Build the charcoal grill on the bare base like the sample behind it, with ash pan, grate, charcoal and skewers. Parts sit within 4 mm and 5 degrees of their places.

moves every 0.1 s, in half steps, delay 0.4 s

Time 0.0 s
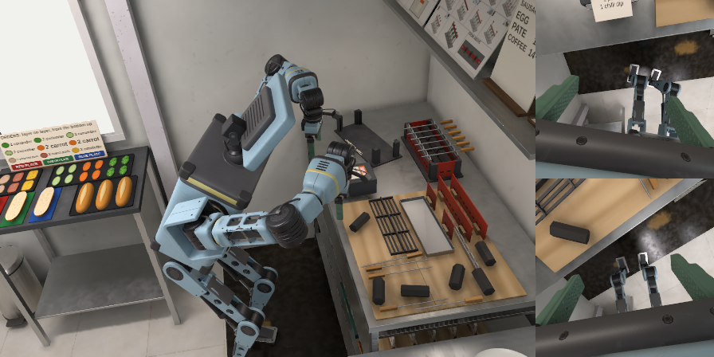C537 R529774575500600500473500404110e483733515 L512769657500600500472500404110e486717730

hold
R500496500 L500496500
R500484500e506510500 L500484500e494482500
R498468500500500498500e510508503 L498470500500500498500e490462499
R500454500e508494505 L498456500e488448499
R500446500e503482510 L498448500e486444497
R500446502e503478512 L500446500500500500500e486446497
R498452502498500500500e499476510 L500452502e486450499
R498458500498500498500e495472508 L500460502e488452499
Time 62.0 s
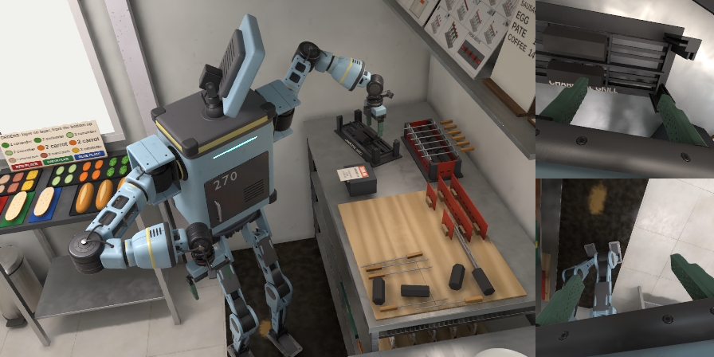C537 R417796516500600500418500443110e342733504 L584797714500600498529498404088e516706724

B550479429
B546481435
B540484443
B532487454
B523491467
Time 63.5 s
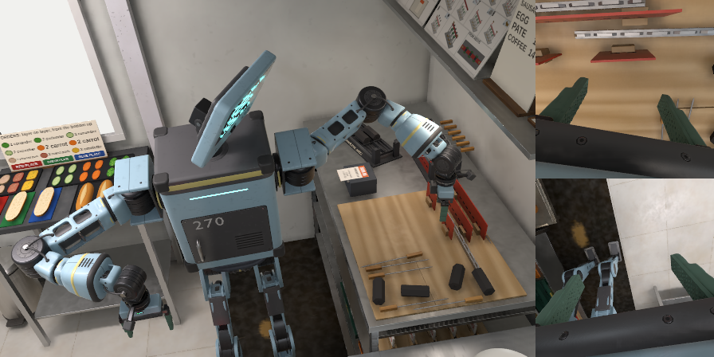C537 R375796482500600500401500487110e302733506 L614797581499600499482499402088e558706622

L516504444500492500504
L524506412500490500500
L531506392502486499506
L532508380502484499500
L533508378499484498500
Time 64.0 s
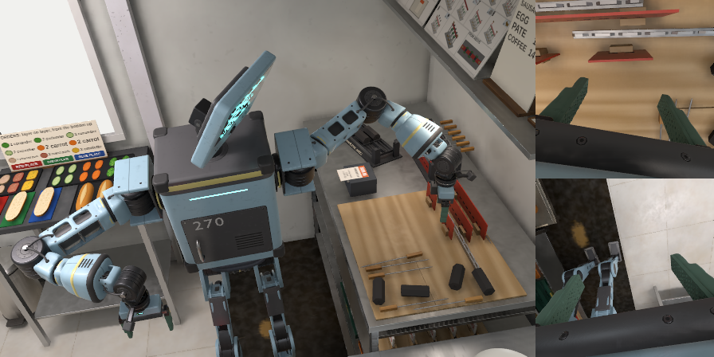C537 R375796481500600500401500487110e302733506 L615797580499600499483499401088e559707620

L535508377499484498500
L534510380501484497505
L531516383502486499500
L529520393500486500500
L522526422499490498500
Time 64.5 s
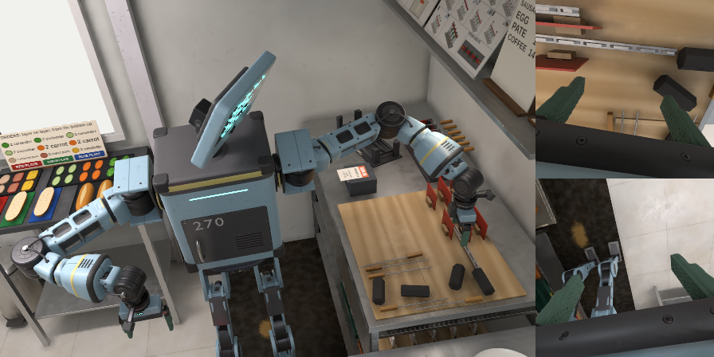C537 R375796481500600500401500487110e302733506 L623799548499600499497499400096e574715596

L513526453499494498500
L508516482
L502506495
hold
hold
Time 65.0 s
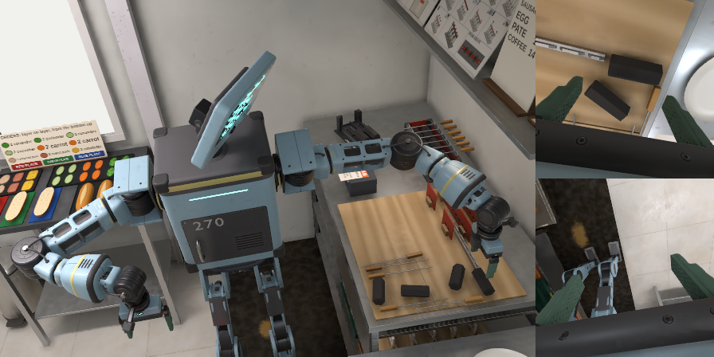C537 R375796481500600500401500487110e302733506 L630804523499600500509500400101e579725576

hold
hold
L501500502
hold
L501500502
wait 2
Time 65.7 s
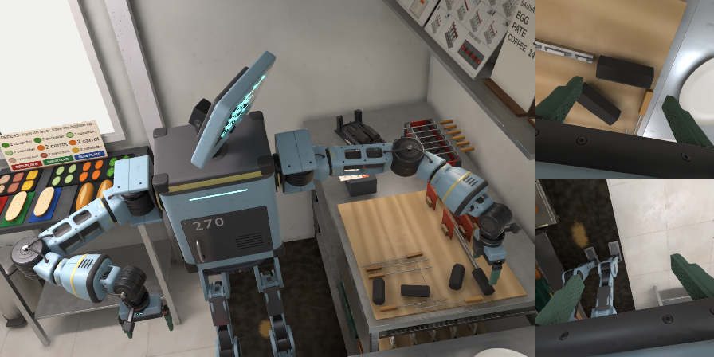C537 R375796481500600500401500487110e302733506 L630806520500600500510500400101e579727573

hold
L498528501
L498556501
L498566501
L498556501
L499532503
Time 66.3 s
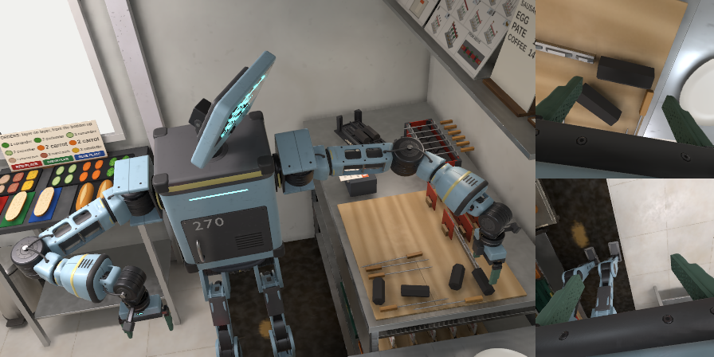C537 R375796481500600500401500487110e302733506 L630808521500600500510500400101e579728572

L500510500
hold
L500500500502502499475
hold
L500500500500500500500
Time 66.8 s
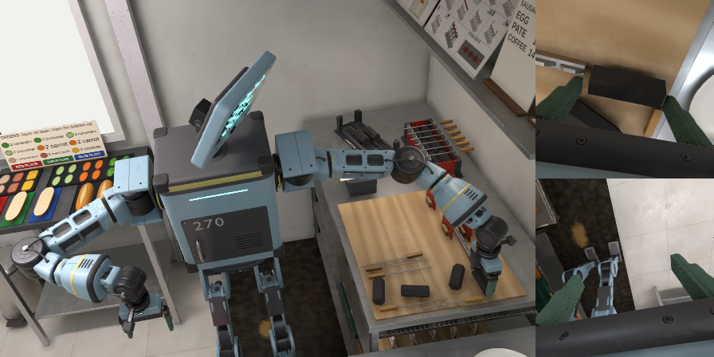C537 R375796481500600500401500487110e302733506 L630819521499600500510500400101e579732568

hold
L500500500
hold
hold
L500480500
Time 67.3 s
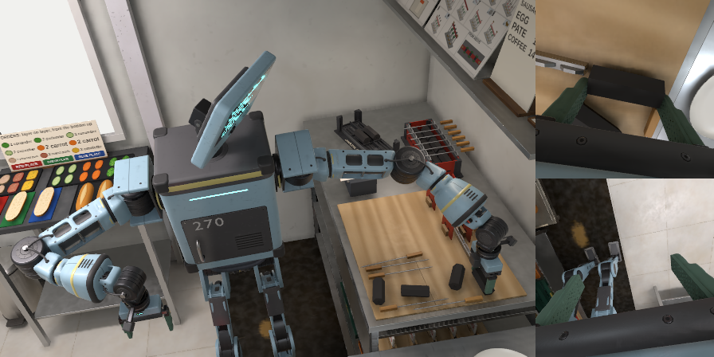C537 R375796481500600500401500487110e302733506 L630819521500600500509500400085e579732568

L500456500
L500434500
L497424499
L499418498
L500422500
L500438500
L500456500
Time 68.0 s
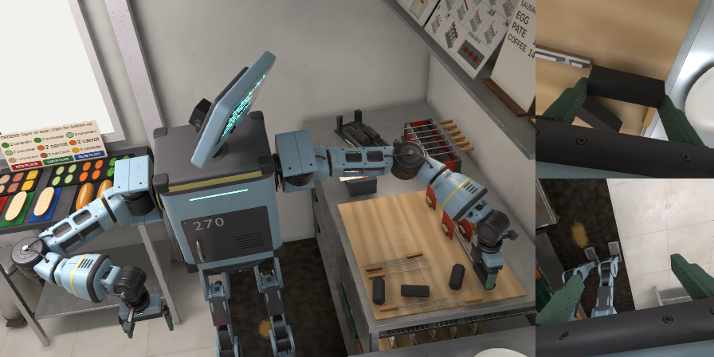C537 R375796481500600500401500487110e302733506 L630809521500600500509500400085e579727573

L500478500
hold
hold
hold
hold
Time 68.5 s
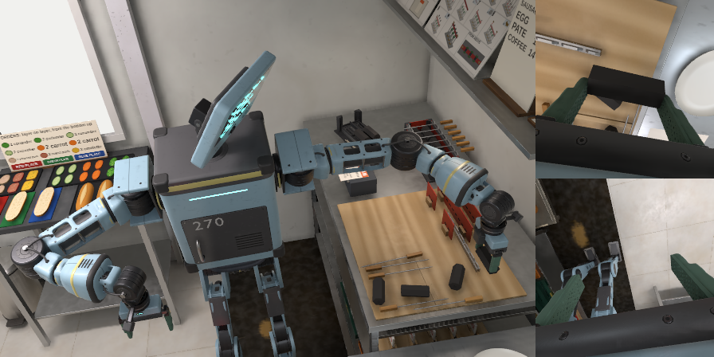C537 R375796481500600500401500487110e302733506 L630793521500600500509500400085e579724577

B498502504
B493507515
B487514531
B480521546
B474527558
L502500506498500501500 B470530565
B469531569
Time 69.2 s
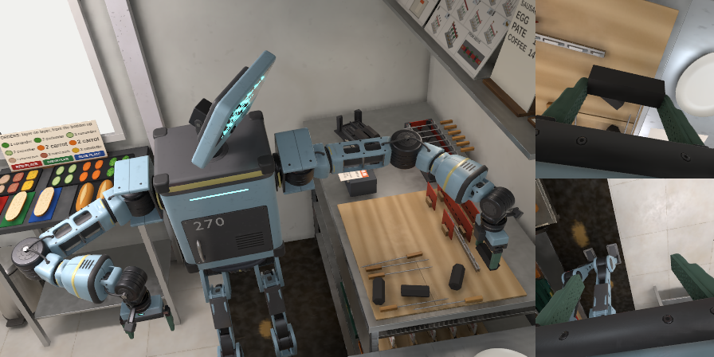C537 R379796481500600500401500484110e307733503 L632792528500600501512501401085e580724586

L498498500 B469530569
B471528564
B476524555
B482519542
B488512527
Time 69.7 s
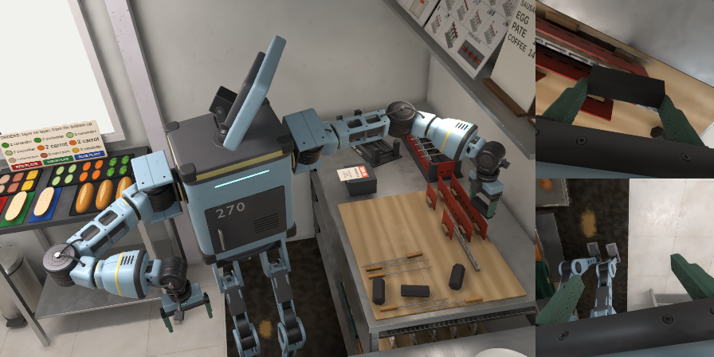C537 R408796488500600500407500465110e331733495 L647792585500600500532500405085e584723628

hold
hold
hold
hold
hold
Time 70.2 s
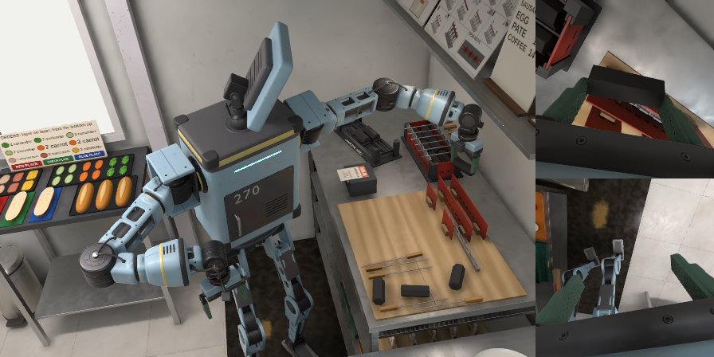C537 R432796499500600500415500448110e356733491 L649793639500600499549499413085e579723669

hold
hold
hold
L490486518
L477476539
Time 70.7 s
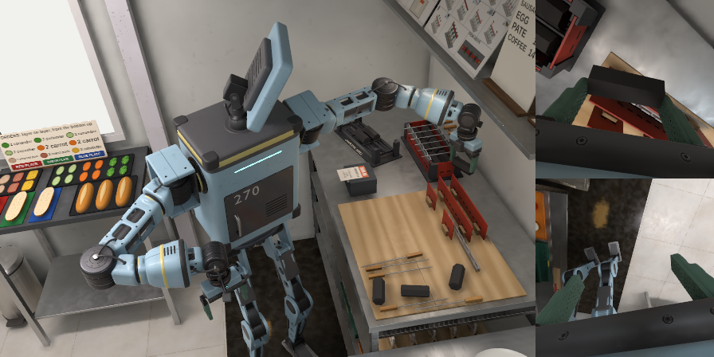C537 R432796498500600500415500448110e355733491 L649792637500600500549500413085e579724668

L460476567500502500500
L448486587
L440494601498504500500
L438500605
L436502609500502502500e433470558
